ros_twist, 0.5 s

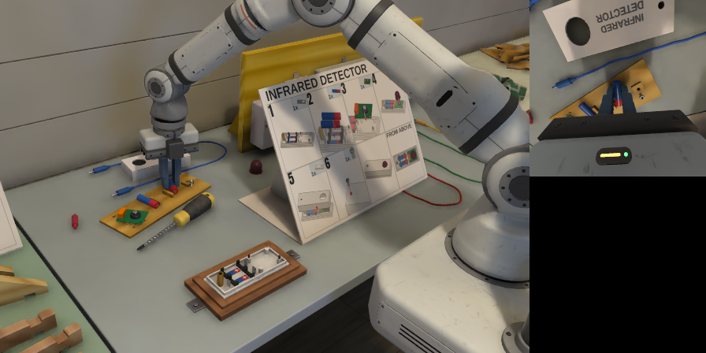R 658 242 22, 0 0 -100, -25 -97 0, 13. Base. Camera -181 774 631, 62 -60 -51, -66 -74 6

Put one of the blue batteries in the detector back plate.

twist: {linear: {x: -0.018, y: 0.003, z: 0.084}, angular: {x: 0.00, y: 0.00, z: 0.11}}
gripper: {position: 0.000}
cmd_vel: {linear: {x: 0.000, y: 0.000}, angular: {z: 0.000}}
